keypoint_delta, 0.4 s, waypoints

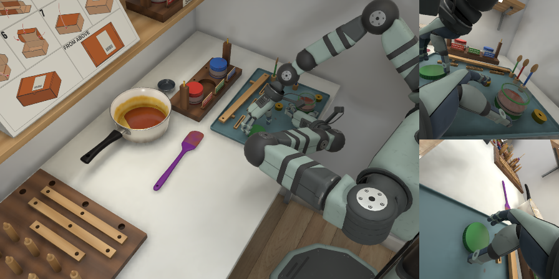R 189 933 869, 1 100 1, -87 1 -49, 75, tips 12 -5 104, 20 83 105, 5 83 105, -9 34 56. L 352 925 945, 25 40 88, 96 2 -28, 81, tips 13 8 104, 20 -86 106, 5 -86 105, -8 -34 55. Base. Camera 971, 3 76 65, 100 -3 0

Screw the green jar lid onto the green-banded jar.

R500524500503500502495500498t500499500i500500500m500500500r500500500 L498500501503500498503501500t500500500i500500500m500501500r500500500 B500500500
